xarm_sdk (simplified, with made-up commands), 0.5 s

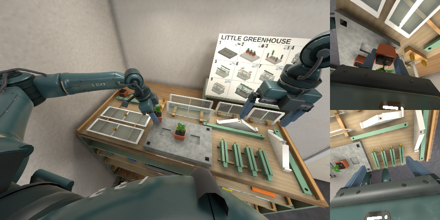R 437 -216 209, 1 0 -100, 0 -100 0, 110. L 459 165 86, 11 -32 -94, 95 30 1, 47. Base. Camera 108 22 490, 69 20 -70, 27 -96 0
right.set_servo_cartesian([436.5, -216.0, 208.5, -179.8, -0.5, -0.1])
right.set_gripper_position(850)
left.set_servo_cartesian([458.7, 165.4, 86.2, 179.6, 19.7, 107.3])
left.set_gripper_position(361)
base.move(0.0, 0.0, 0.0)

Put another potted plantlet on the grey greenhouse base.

right.set_servo_cartesian([436.6, -215.7, 209.4, -179.8, -0.5, -0.1])
left.set_servo_cartesian([413.6, 111.6, 77.2, 179.8, 20.1, 90.0])
left.set_gripper_position(284)
base.move(-0.1, 0.1, 0.0)
